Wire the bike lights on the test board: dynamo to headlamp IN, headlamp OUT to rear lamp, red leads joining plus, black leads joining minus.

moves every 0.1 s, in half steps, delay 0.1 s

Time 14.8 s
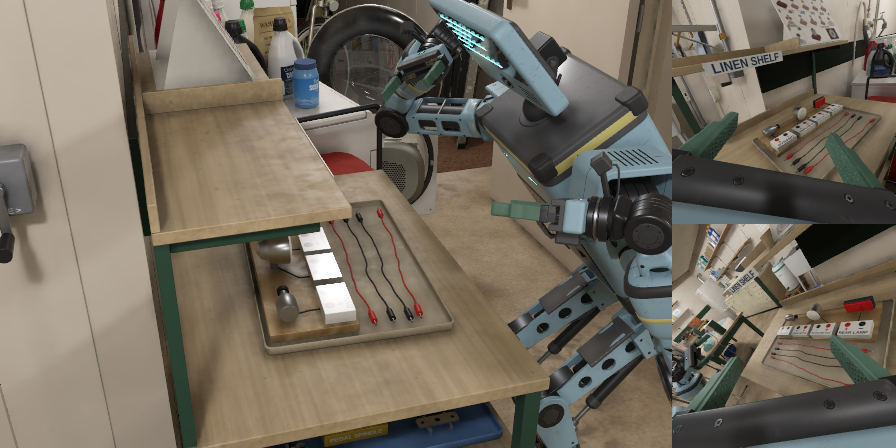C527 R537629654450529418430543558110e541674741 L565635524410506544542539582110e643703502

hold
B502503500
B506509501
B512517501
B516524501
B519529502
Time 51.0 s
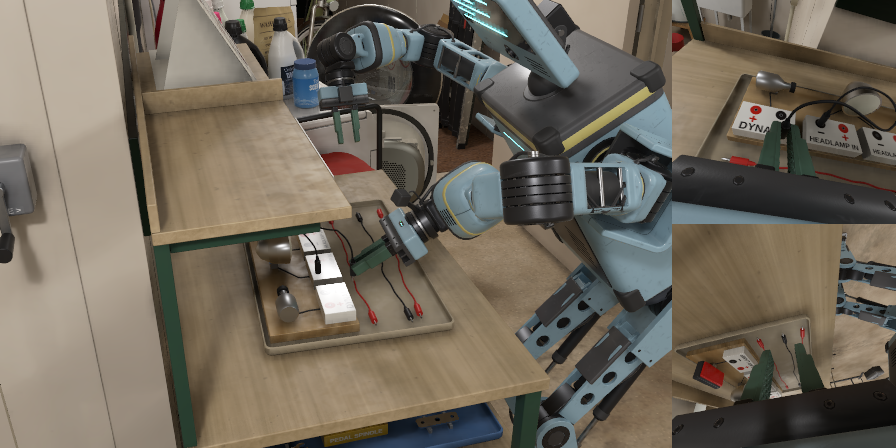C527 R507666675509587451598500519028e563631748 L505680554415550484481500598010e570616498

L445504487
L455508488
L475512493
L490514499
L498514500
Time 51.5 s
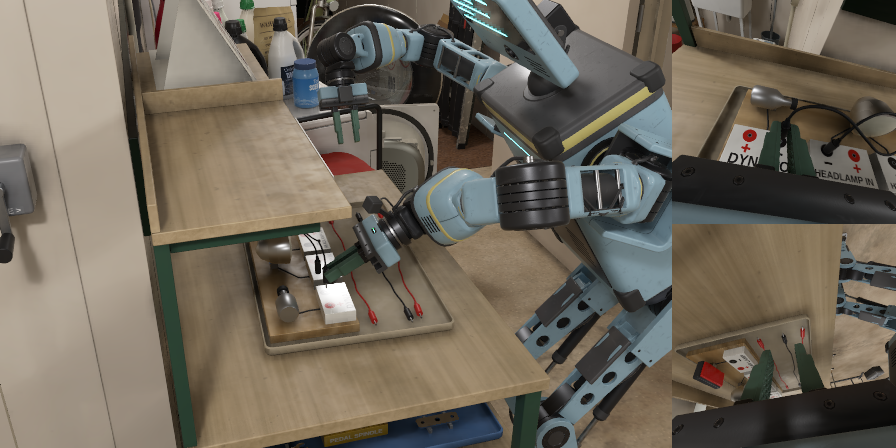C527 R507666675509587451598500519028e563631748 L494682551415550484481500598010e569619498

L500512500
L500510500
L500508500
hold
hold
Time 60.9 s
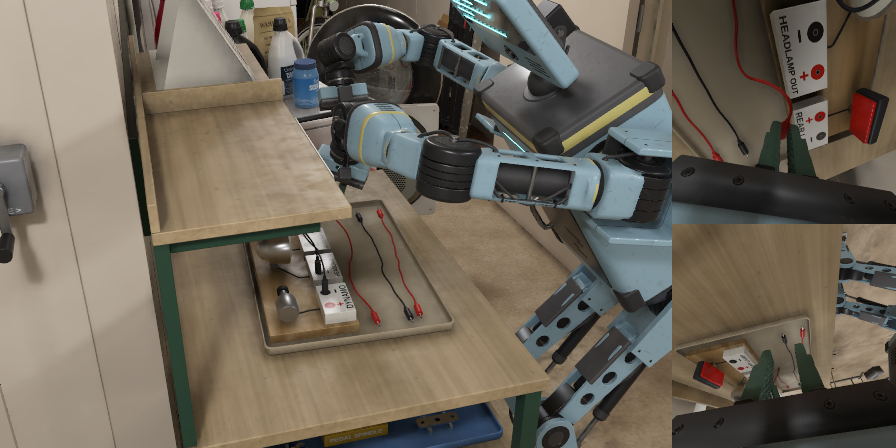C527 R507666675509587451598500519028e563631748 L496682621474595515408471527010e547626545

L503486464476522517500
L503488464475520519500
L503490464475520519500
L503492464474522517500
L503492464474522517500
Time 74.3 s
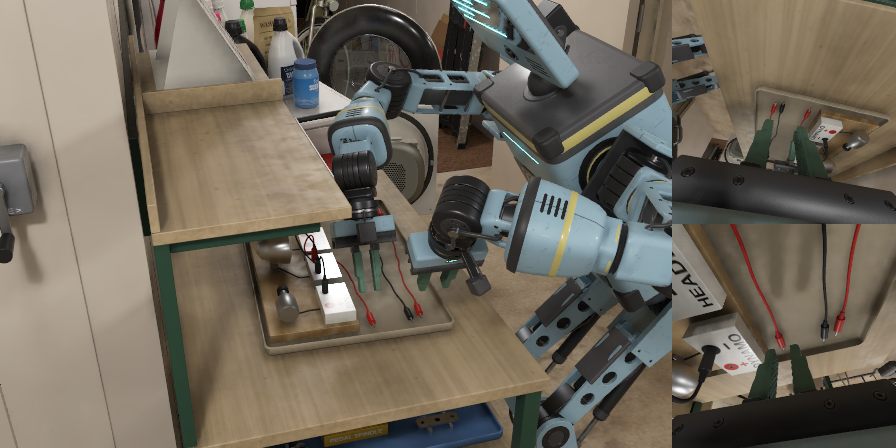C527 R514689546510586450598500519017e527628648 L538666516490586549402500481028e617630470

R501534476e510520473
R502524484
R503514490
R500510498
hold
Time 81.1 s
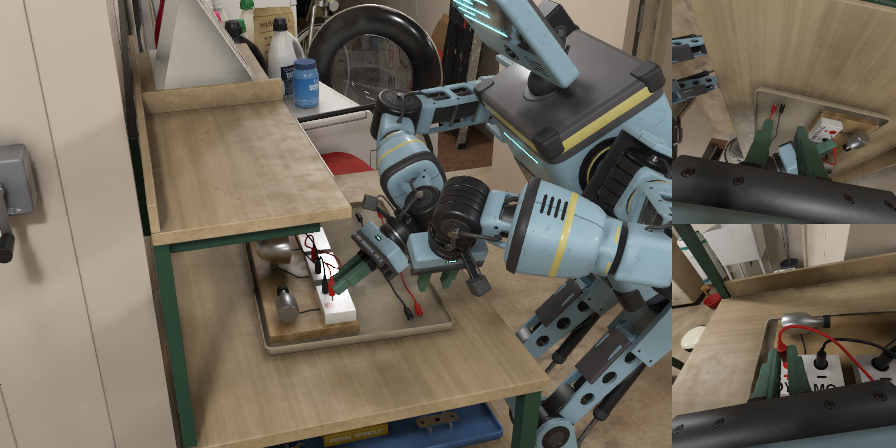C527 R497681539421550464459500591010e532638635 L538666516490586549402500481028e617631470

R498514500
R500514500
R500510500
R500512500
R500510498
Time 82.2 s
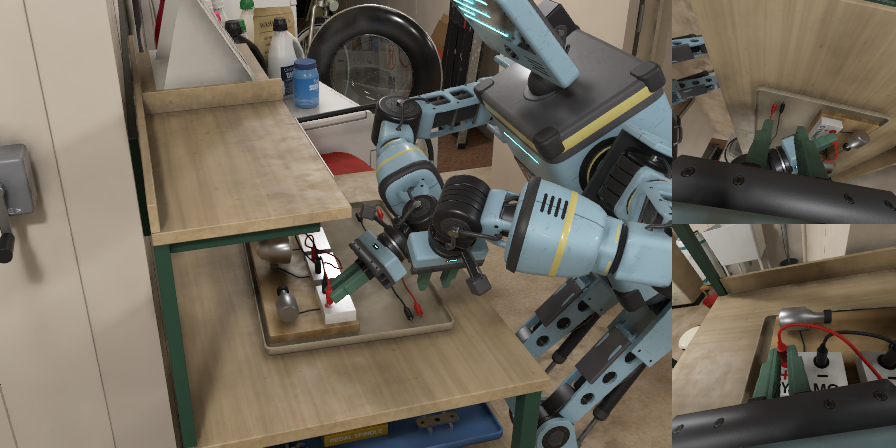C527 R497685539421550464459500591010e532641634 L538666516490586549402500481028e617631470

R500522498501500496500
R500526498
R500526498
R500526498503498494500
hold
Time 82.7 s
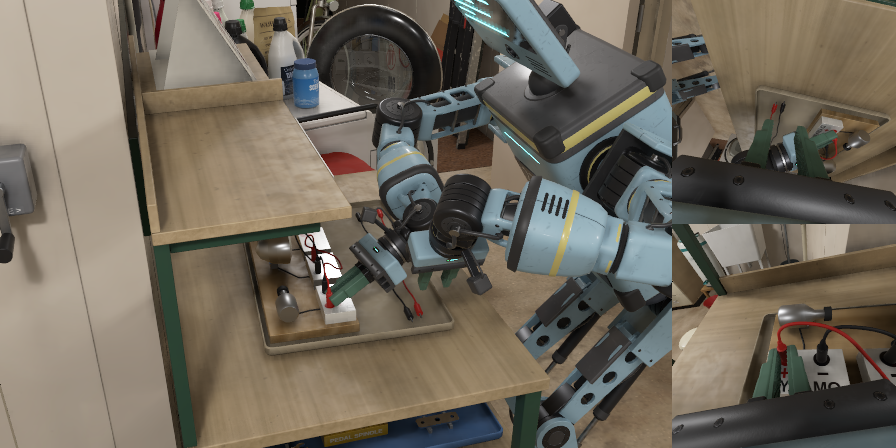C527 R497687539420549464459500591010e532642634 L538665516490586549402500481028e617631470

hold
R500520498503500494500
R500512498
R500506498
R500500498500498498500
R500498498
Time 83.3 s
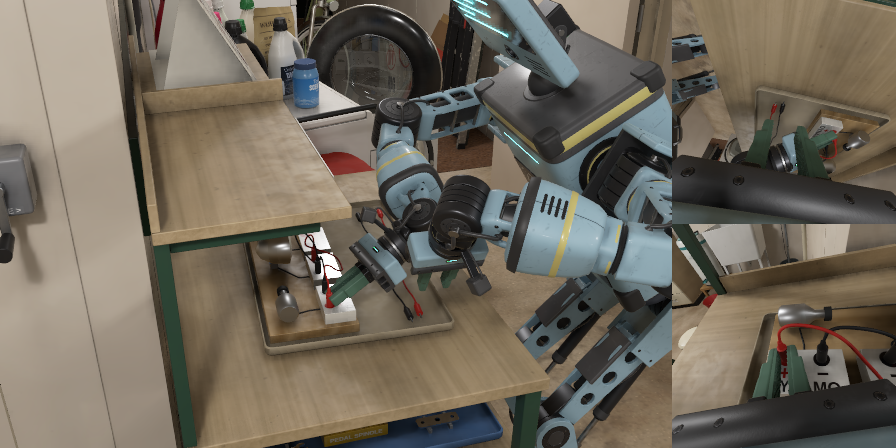C527 R497687539421550464459500591010e532642634 L538666516490586549402500481028e617631470

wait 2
R500502498500500498500
R500506498
R500512498
R500518498502500496500
R500524498
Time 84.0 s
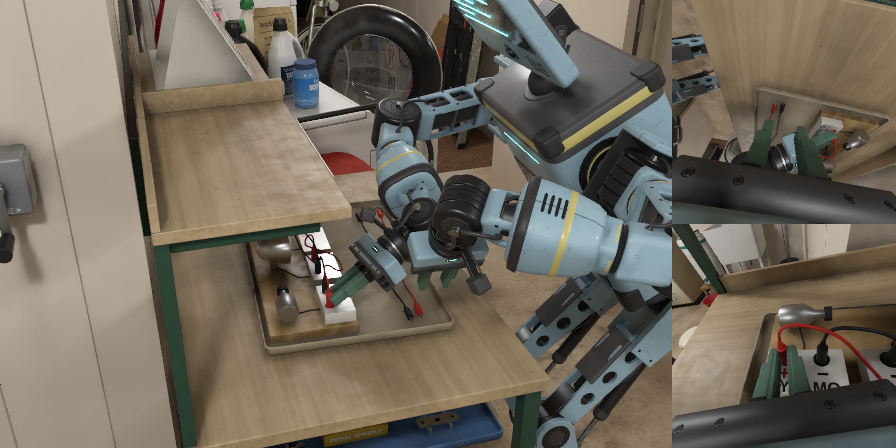C527 R497687539421549464458500591010e532642634 L538666516490586549402500481028e617631470

R500530500
R500534500503500492500
R500536500
hold
hold
R500530498505498491500
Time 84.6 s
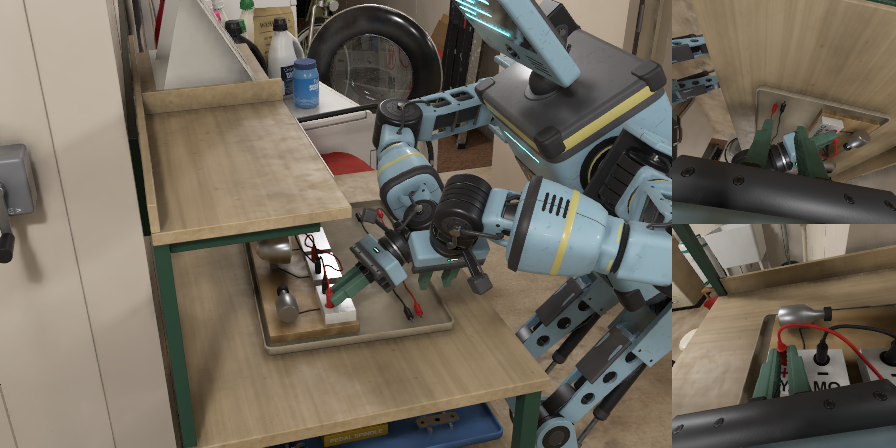C527 R497687539420548464459500591010e532643634 L538665516490586549402500481028e617631470

R500522498503498492500
R500514498503500494500
R500506498
R500506498502500496500
hold
hold
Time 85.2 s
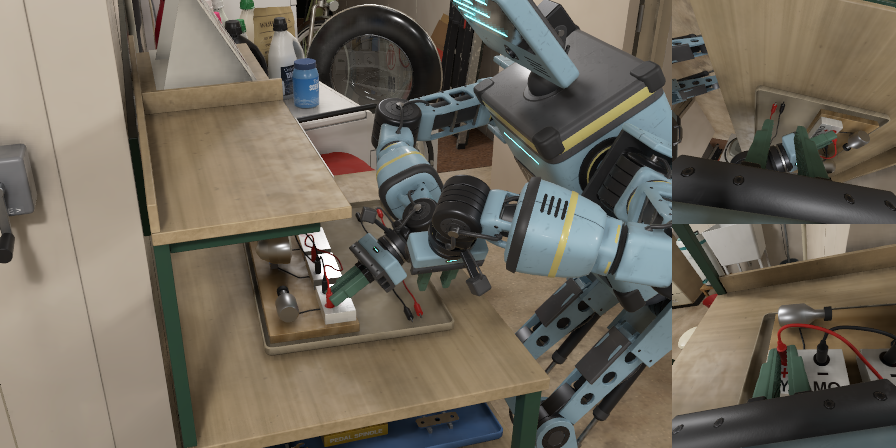C527 R497687539421549464459500591010e532642634 L538666516490586549402500481028e617631470

R500502498
R500500498
R500498498
R500496498
hold
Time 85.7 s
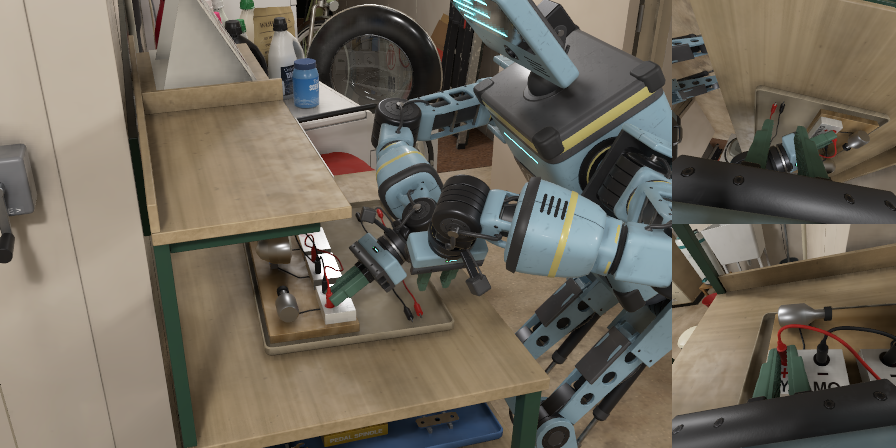C527 R497687539421550464459500591010e532642634 L538666516490586549402500481028e617631470

hold
R500496500498498500518
hold
hold
hold
R504496502500502500500
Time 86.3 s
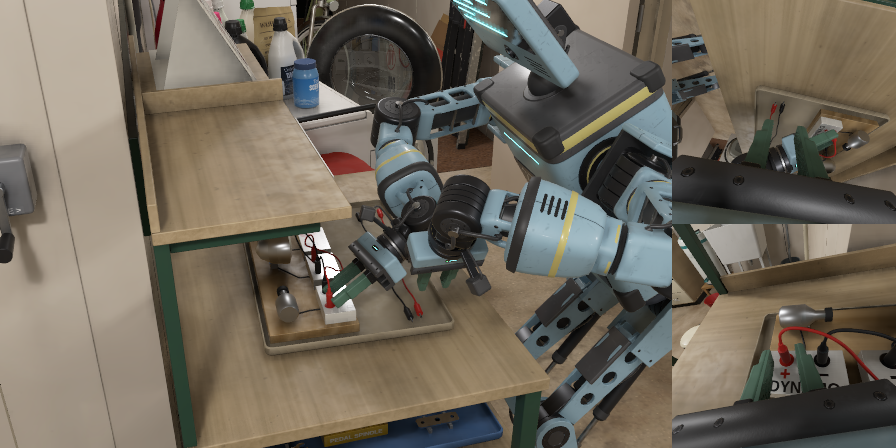C527 R497686539422550463458501591028e532642635 L538666516490586549402500481028e617631470

R511488506498504498500
R526474514495508491500
R541460525494512485500e494470511
R543456540490518481500
R537462557489522478500
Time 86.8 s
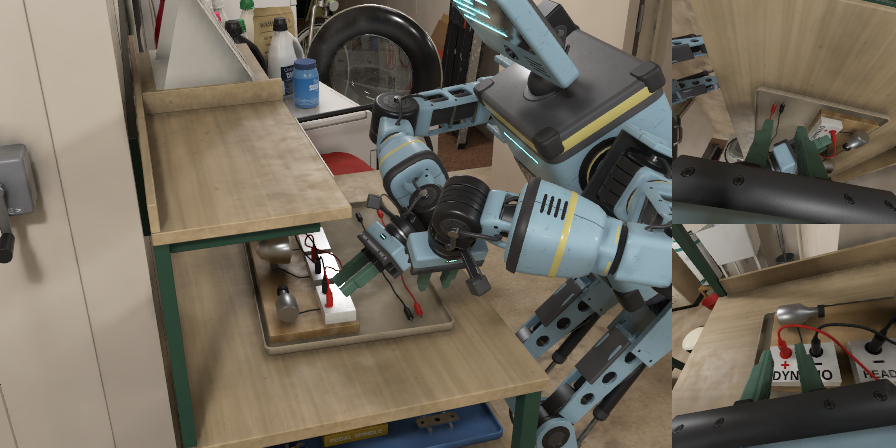C527 R502681542423554466463506593028e531638636 L538666516490586549402500481028e617631470

R523474572487524474500
R514482578487524474500
R508492582487524474500
R503496583485524474500
R499498583485524474500 L499500508
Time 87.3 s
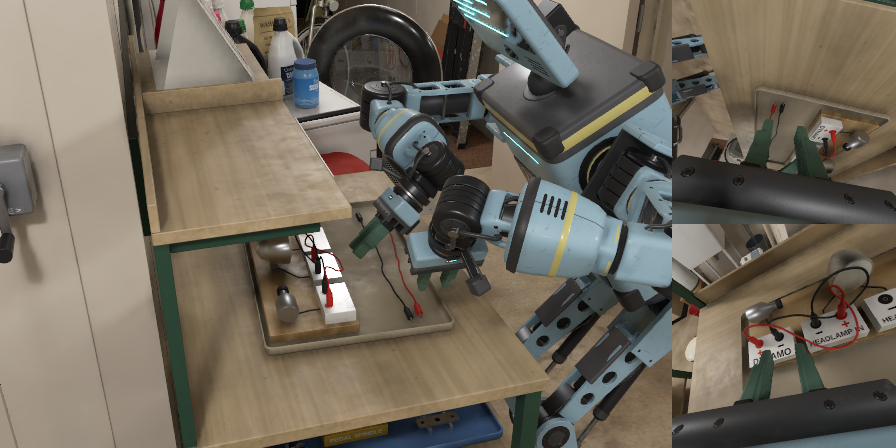C527 R508674561430567474486523596028e525636650 L538666516490586549402500481028e617631470

R499498585487524472500 L497500520
R499498585487522472500 L497502542
R499498585487522474500e492508576 L495502568500502500500
R499498583487524474500 L492502590500504500500
R499498583487524474500 L491502602500504500500e449470518
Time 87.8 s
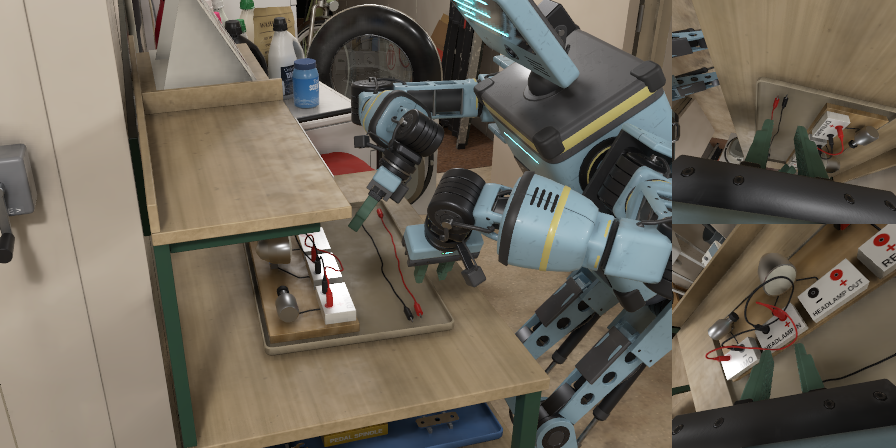C527 R508673583444580478513535593028e521640670 L537666525491586549402500482028e614629471

R499500583487524474500 L490504606500504498500
R499496583487524474500 L490502608500504500500
R502496581487522474500 L490502608
R502496581487522474500 L492504608500502500500e433466538
R502496581487524474500 L492504608500504500500e428468545
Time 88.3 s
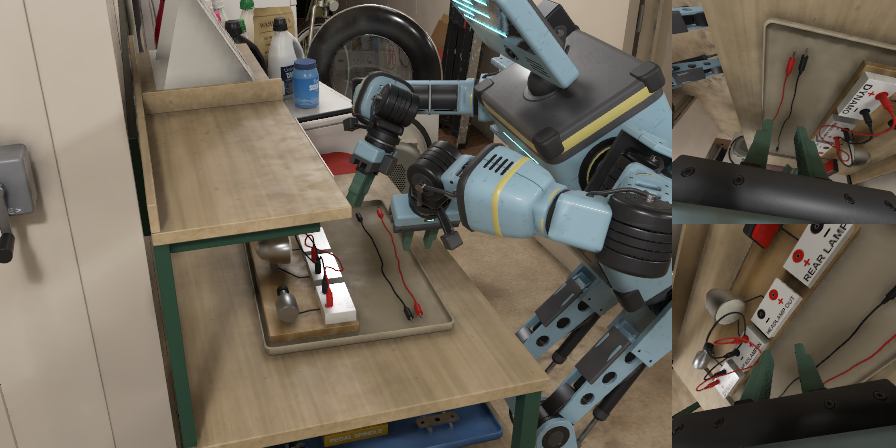C527 R508672606460589478542539582028e522645692 L534667553492587549401500485028e598622477

R500496581487524474500 L490502608500504500500e427470551
R500496579487522474500 L488502605502504500500e428470559
R502494579487522474500 L488502605502504500500
R502494579487524474500 L490502606
R500494579487524474500 L492504608500502500500e434480576
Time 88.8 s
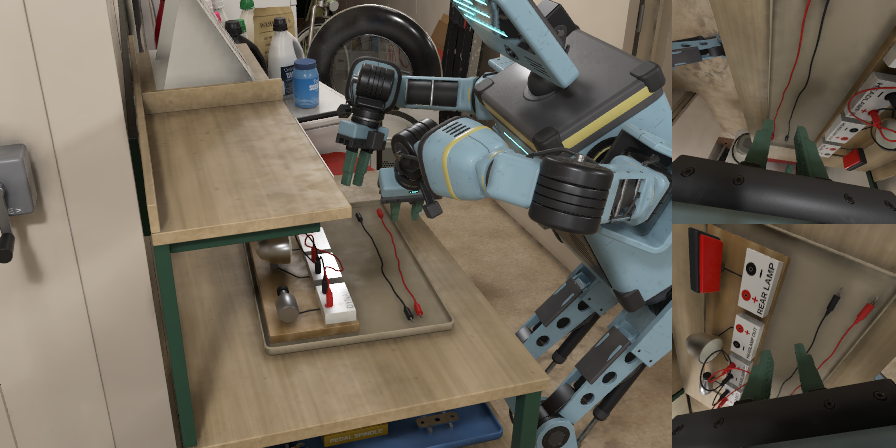C527 R507670628477594473567535565028e530648714 L531668582494587550401500489028e578614492

R500494579487522472500 L490504608500504500500e439478583
R500494579487522474500 L490504606500504500500e444480588
R500494579487522474500 L489510603e448490588
R502492579487524474500 L489522603502502502500e452498591
R502492579487524474500 L489536601502504500500e454510593
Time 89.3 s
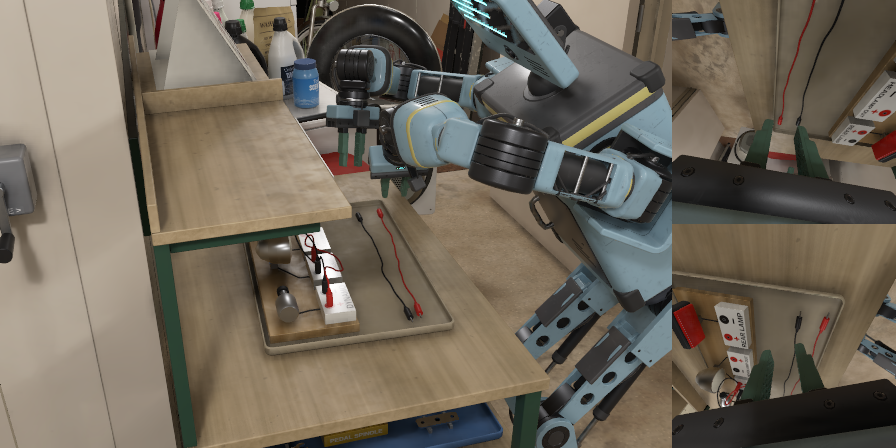C527 R507669649493593465586523545028e543649732 L528669611496587549400500491028e561609515

R500492579487522474500 L488548595e458520589
R498494574487522474500 L485556583e465526582
R499492566489520476500 L487560571
R499494554490516483500 L489552555
R499496536494510487500 L493538535
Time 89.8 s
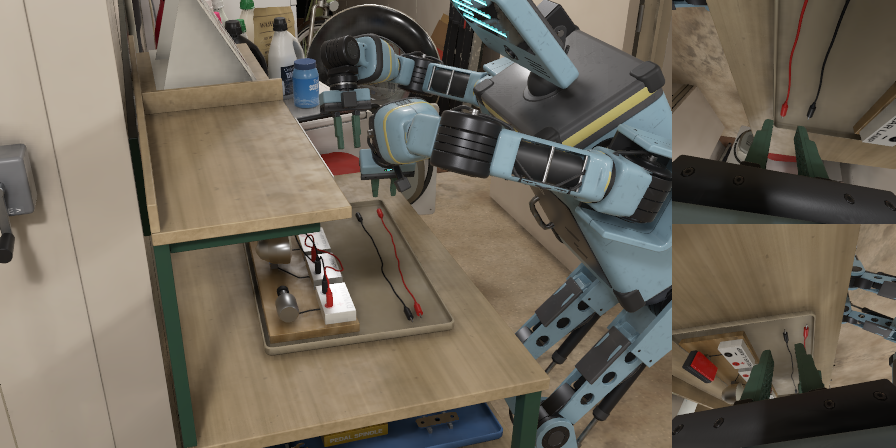C527 R507666670507588454597505524028e556648744 L525682636497587550400501493028e551615538

R500498518497506494500 L496520518
R501498506
hold
R500500500 L500500500
hold
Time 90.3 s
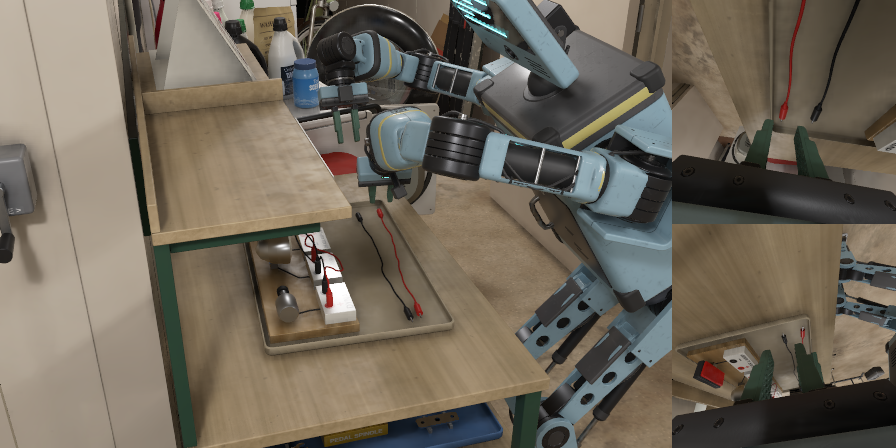C527 R507666675509586450598500519028e559648746 L524687641497586550400500493028e549618543

hold
L501506494500496500484
L504516486500492500500
L505534478500486500500
L505546478500482500500e506482501
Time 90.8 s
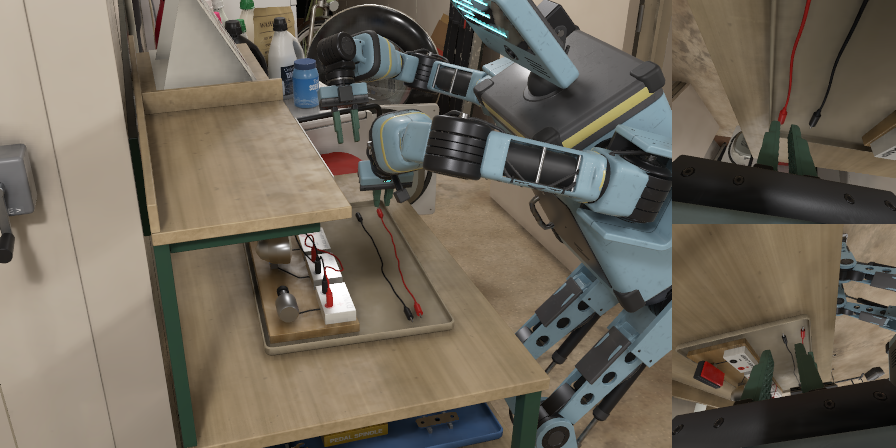C527 R507666676509586450598501519028e559648746 L524690639495586550401500489012e549618542

L503544490500486500500e502488512
L501534504
L499524510
L497516508
L499508504
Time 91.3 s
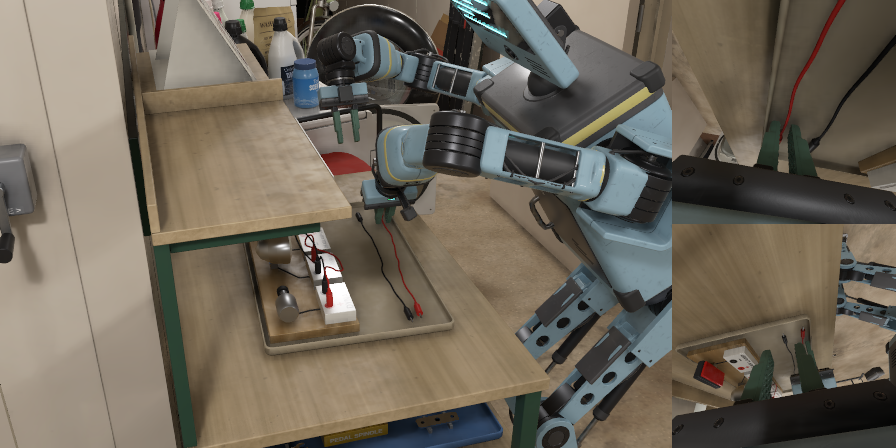C527 R507666676509586450598501519028e559648746 L525699639491586549402500481012e549617545

hold
hold
L500504502500500500488
hold
hold
hold
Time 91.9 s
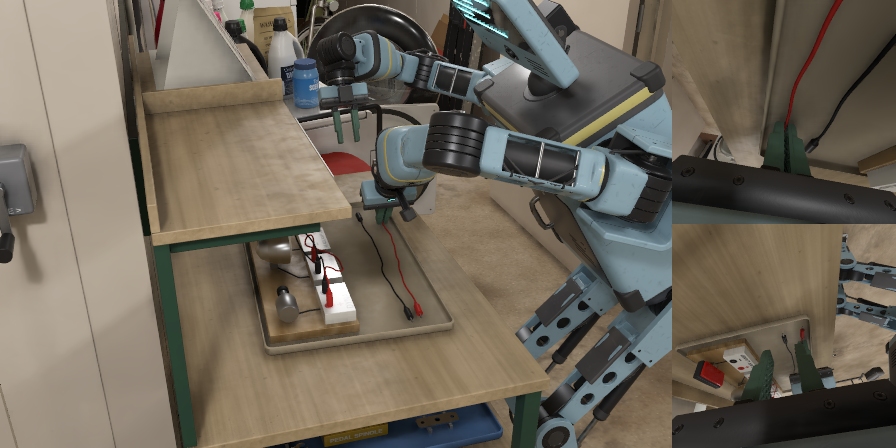C527 R507666675509586450598501519028e559648746 L524699639490586549402500481001e549617545

hold
hold
L494500497498496498500
L487498494498492498500
L483498494500490500500
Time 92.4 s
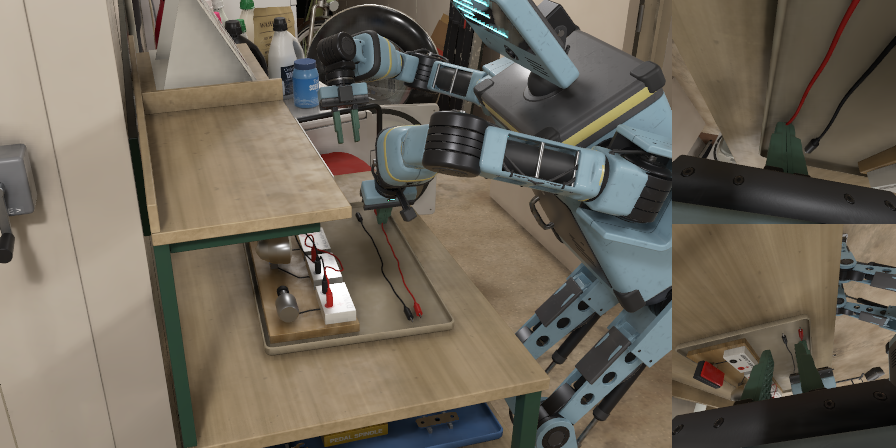C527 R507666676509586450598501519028e559648746 L524699639490587549402500480000e549617545

L483500494500490500500
L491502495500494500500
L496500498
hold
L500500500
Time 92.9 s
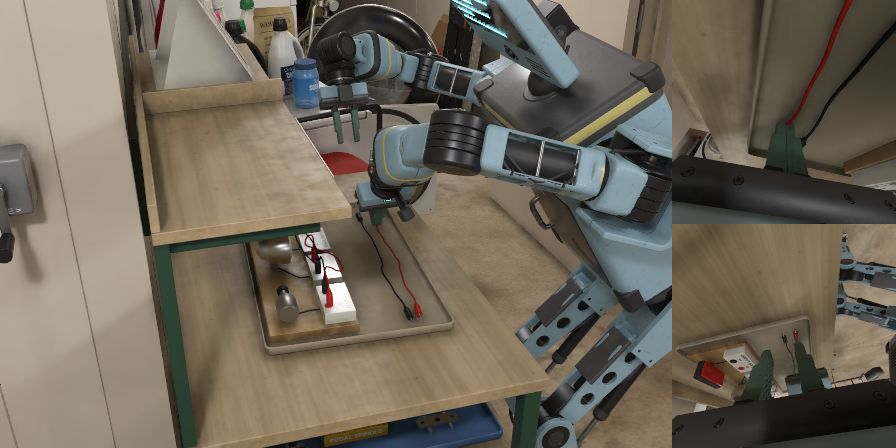C527 R507666676509586450598501519028e559648746 L521699637487587548404500473000e549617545

hold
L500500500500500500516
hold
hold
hold
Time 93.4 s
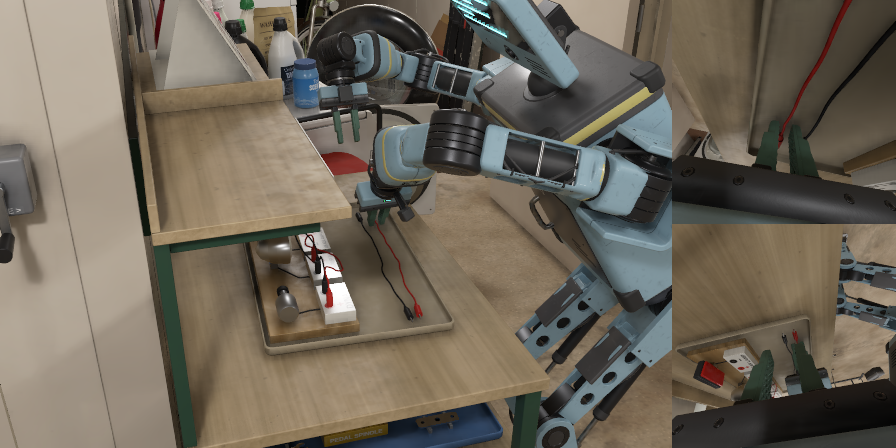C527 R507666676509586450598501519028e559648746 L521699637487587548404500473016e549617545

L500496500500500500512
L500486500
L502472502500502500500
L503454504500506500500e507482491
L503446506500510500500
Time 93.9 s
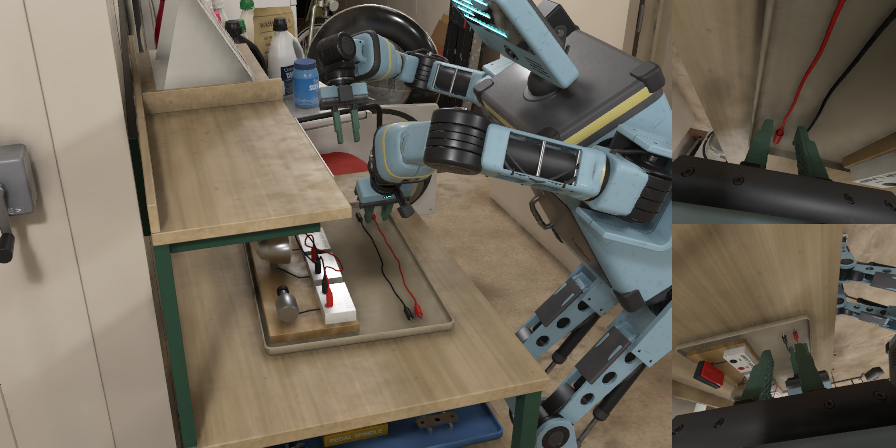C527 R507666676509586450598501519028e559648746 L521696637487587548403500474028e549616544

L503456504500510500500
L503474504500508500500
hold
hold
L500500500
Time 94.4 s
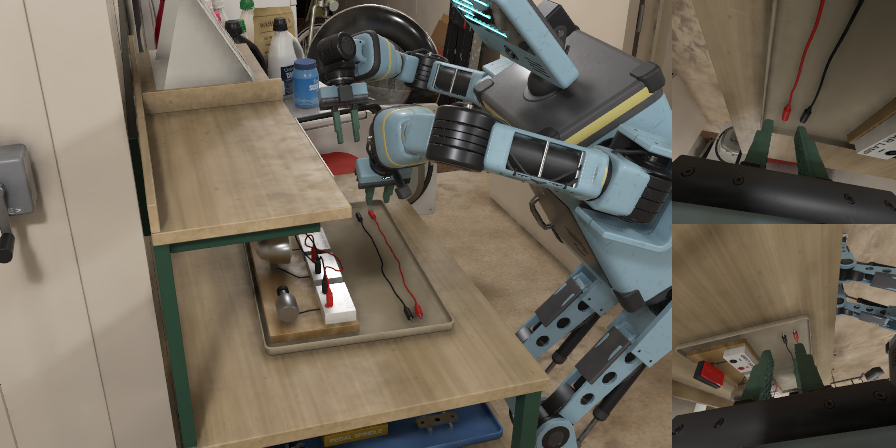C527 R507666675509586450598501519028e559648746 L522687639491587549402500481028e550614543

hold
L500504502500500500494
L499512506
L496524514500496500500
L493540521500494500500
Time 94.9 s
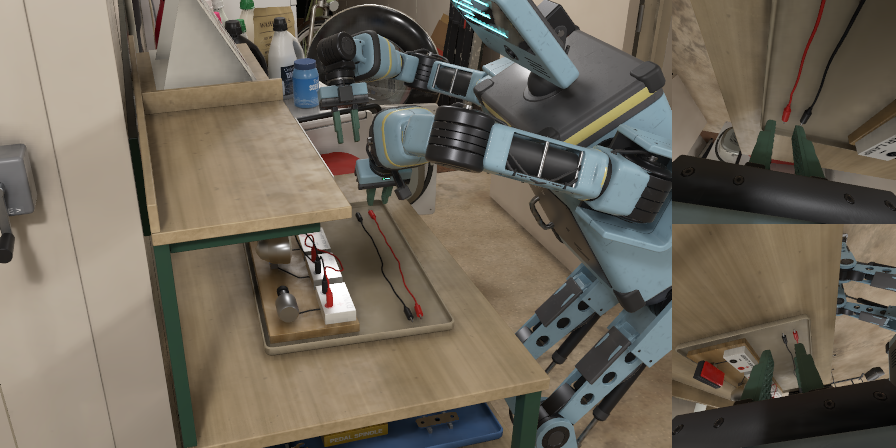C527 R507666675509586450598501519028e559648746 L522688639491587549402500481022e550614543

L493548525500494500500e491518537
L493542521e494514533
L496530518
L498520512
L499512506
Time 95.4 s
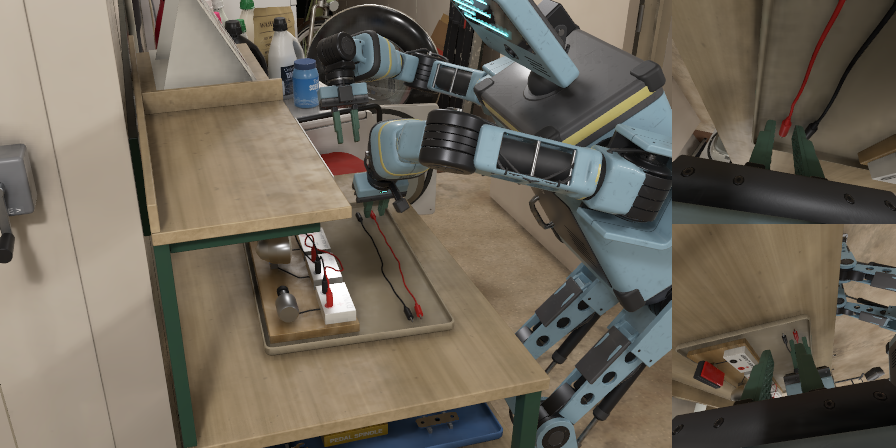C527 R507666676509586450598501519028e559647746 L520698645489587549403500477022e548619551

hold
hold
L500502500500500500478
hold
hold
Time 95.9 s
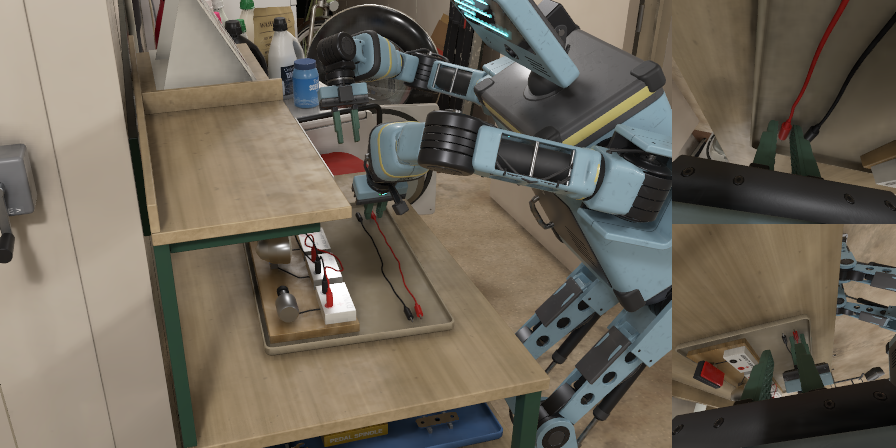C527 R507666675509586450598501519028e559647746 L520699645488587549403500477011e548619552

hold
hold
hold
L502490500498502500500
L501474496496504501500
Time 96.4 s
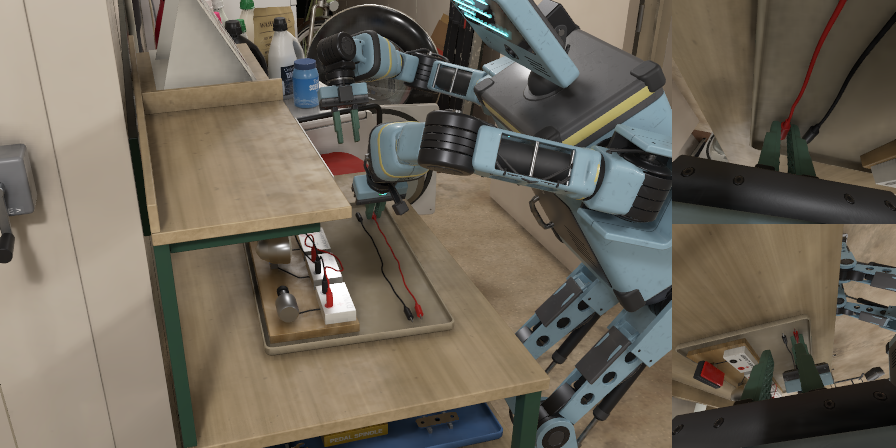C527 R507666675509586450598501519028e559647746 L520699645488587549403500477010e548619552

L494458487491510509500
L488456480484516514500
L485464476478520515500
L481474473476522517500e511472511
L481482475475524519500e512470516
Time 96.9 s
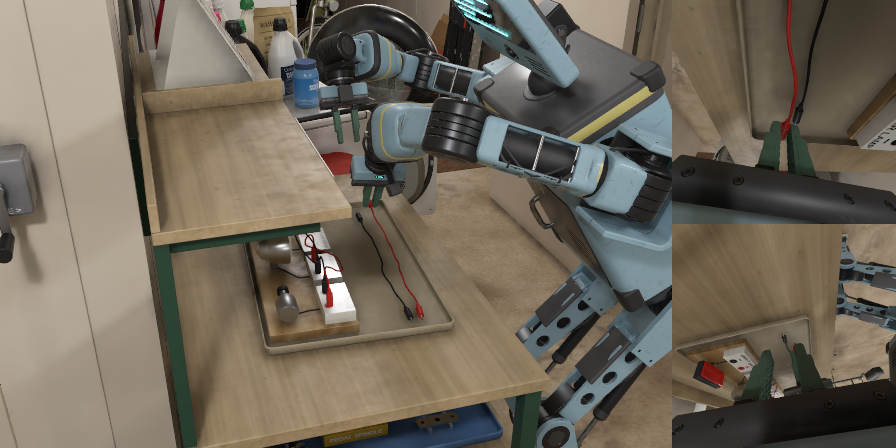C527 R507666676509586450598501519028e559647746 L517690641485591538401488491010e550614551

L481484475475524519500
L481484473475524519500
L481486473475524519500
L481486475475522519500
L483486478475522519500
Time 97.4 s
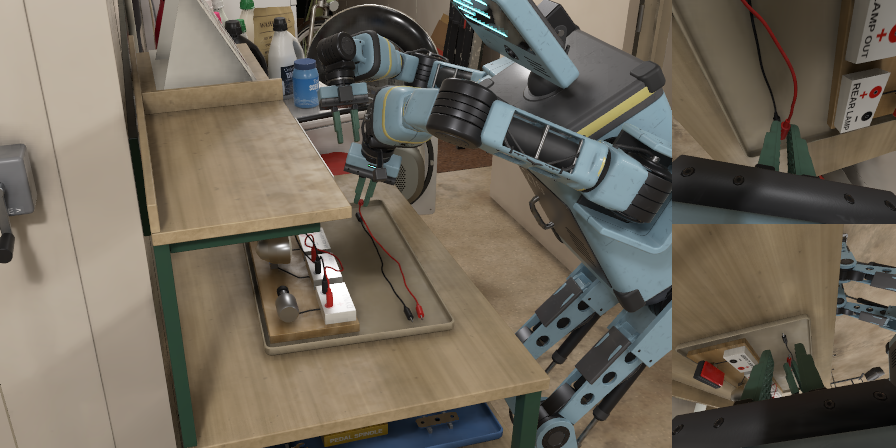C527 R507666675509586450598501519028e559648746 L512685634475595521406472518010e552607555

L483486478475524519500
L483488476475524519500e504494502
L483488476475524519500e502496500
L485490478475524519500e502496500
L484488480475522519500e500500498
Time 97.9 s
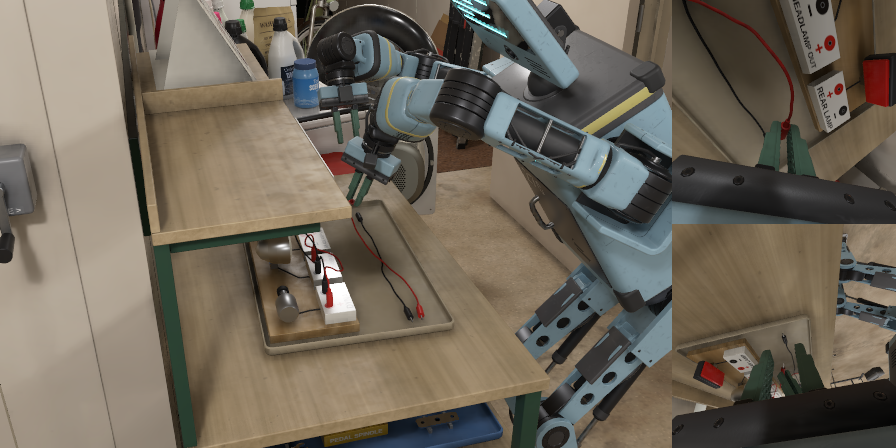C527 R507666675509586450598501519028e559648746 L508682628462592506419463545010e554604557

L487492478475522519500e500500498
L485492478475524519500e499502494
L487492478475524519500e499502494
L487494478476522517500e502494498
L486494480476524517500e501498496
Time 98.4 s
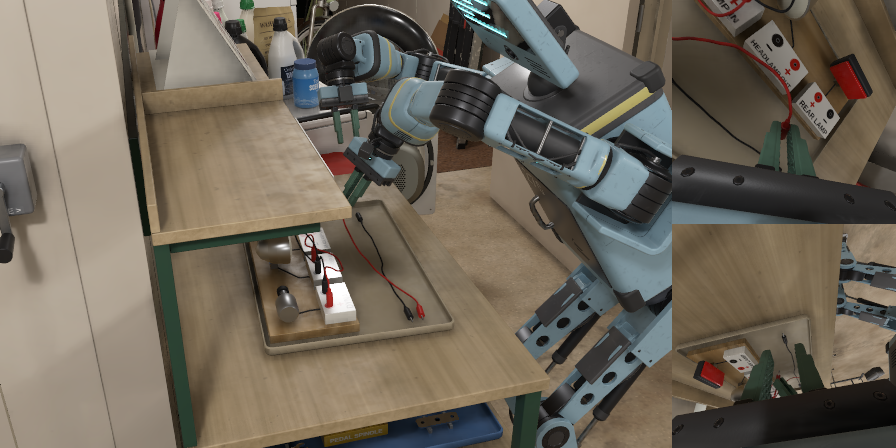C527 R507666675509586450598501519028e559648746 L504680622446584496438464570010e554604556

L488496480475524519500e497504492
L489498478475524519500
L489498478475524519500e503496494
L488498480475524519500e495510489
L488500480477522519500
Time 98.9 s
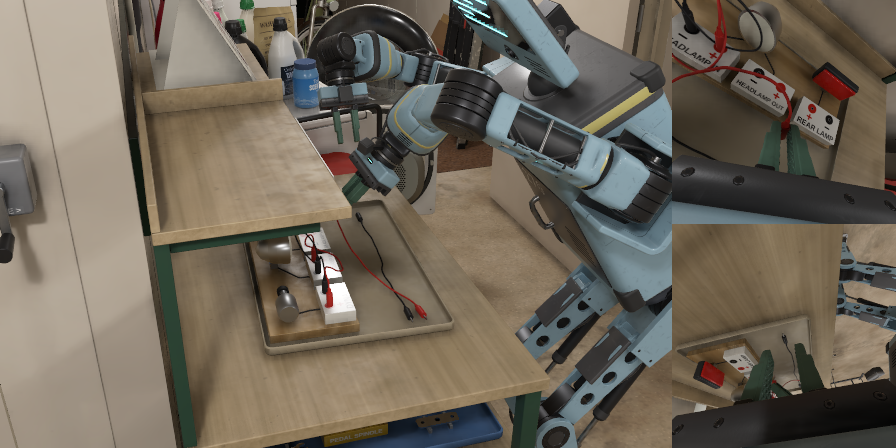C527 R507666676509586450598500519028e559648746 L501679616431572491461474589010e554604554

L489500478477522519500
L493502479476524517500e501498492
L492502481476524517500e494512481
L492506481478522517500e494512483
L492506481480520518500
